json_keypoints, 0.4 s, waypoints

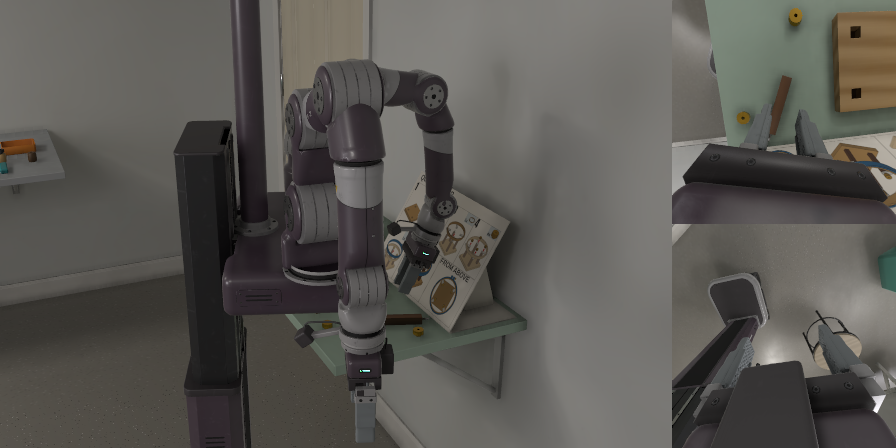R 117 -398 229, 0 0 -100, 0 -100 0, 94. L 270 312 103, -38 -3 -92, -10 99 1, 35. Base. Camera 31 -1463 972, 4 93 -37, 100 -5 -1
{"right": {"points": [116.5, -397.9, 349.4, 117.0, -340.6, 229.5, 117.1, -454.6, 229.2]}, "left": {"points": [316.1, 314.8, 213.4, 267.5, 339.0, 102.9, 273.1, 284.3, 102.2]}, "base": [0.0, 0.0, 0.000]}

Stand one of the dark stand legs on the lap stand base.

{"right": {"points": [116.7, -398.1, 349.2, 117.1, -340.7, 229.4, 117.3, -454.7, 229.0]}, "left": {"points": [346.1, 305.3, 150.7, 276.9, 333.0, 52.7, 276.6, 278.0, 52.8]}, "base": [-0.1, 0.1, 0.000]}
